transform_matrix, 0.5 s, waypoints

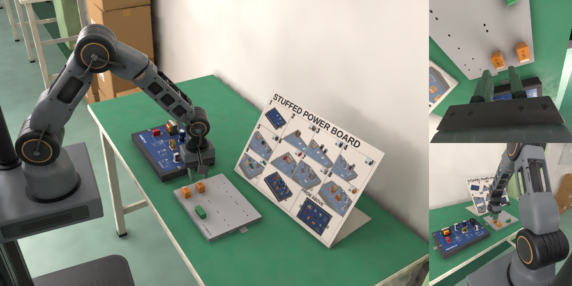R 479 -102 874, 1 0 -100, -100 4 -1, 31. Base. Camera 132 -1048 1703, 32 75 -58, 92 -38 1
matrix: -0.038 -0.999 0.008 0.479 -0.999 0.038 0.003 -0.102 -0.003 -0.008 -1.000 0.874; gripper: 0.031
base: 0.000 0.000 0.000

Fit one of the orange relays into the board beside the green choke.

matrix: 0.126 -0.992 0.011 0.482 -0.992 -0.126 0.001 -0.118 0.000 -0.011 -1.000 0.857
